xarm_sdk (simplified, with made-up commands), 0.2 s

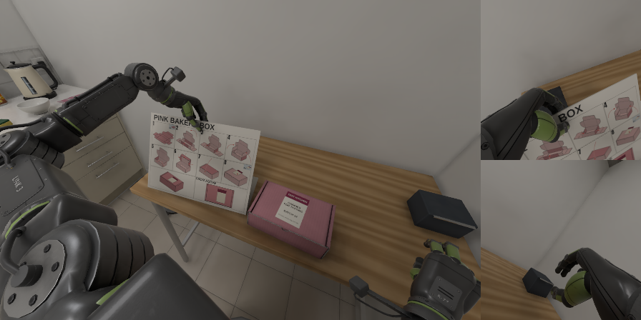R 478 -184 1000, 83 -15 -54, 53 -8 84, 26, tips 15 26 124, 23 67 125, 6 68 125, -10 41 66, -22 39 60. L 436 497 1109, 6 -38 -92, -96 -27 5, 8, tips 16 -36 124, 24 -60 126, 6 -57 125, -10 -43 56, -22 -42 51. Base. Head 38 41. Camera 88 54 1431, 60 46 -66, 61 -79 0
right.set_servo_cartesian([477.7, -183.5, 1000.0, 122.8, 0.5, 80.3])
right.set_gripper_position(233)
right.move_thumb(15.0, 26.0, 124.4)
right.move_index(23.3, 67.0, 125.4)
right.move_middle(6.0, 67.6, 125.3)
right.move_ring(-9.7, 40.5, 66.1)
right.move_little(-21.7, 39.4, 59.9)
left.set_servo_cartesian([436.1, 497.1, 1108.9, 177.1, -22.4, -73.2])
left.set_gripper_position(69)
left.move_thumb(16.0, -35.7, 124.1)
left.move_index(24.2, -60.3, 125.8)
left.move_middle(6.3, -56.5, 124.6)
left.move_ring(-10.1, -42.7, 55.6)
left.move_little(-22.1, -41.7, 50.8)
base.move(0.0, 0.0, 0.0)
head.move(37.7, 41.1)

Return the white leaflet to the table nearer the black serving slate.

right.set_servo_cartesian([477.6, -183.6, 1000.1, 122.8, 0.5, 80.3])
right.set_gripper_position(231)
right.move_thumb(15.2, 26.7, 124.6)
right.move_middle(6.0, 68.0, 125.3)
right.move_ring(-9.7, 40.6, 65.6)
right.move_little(-21.5, 39.4, 60.0)
left.set_servo_cartesian([436.1, 497.1, 1108.6, 177.2, -22.5, -73.1])
left.set_gripper_position(454)
left.move_thumb(15.0, -10.4, 124.2)
left.move_index(23.3, -80.1, 125.3)
left.move_middle(6.3, -78.5, 125.2)
left.move_ring(-10.1, -40.5, 61.4)
left.move_little(-21.5, -40.0, 55.6)
base.move(0.1, -0.1, 0.0)
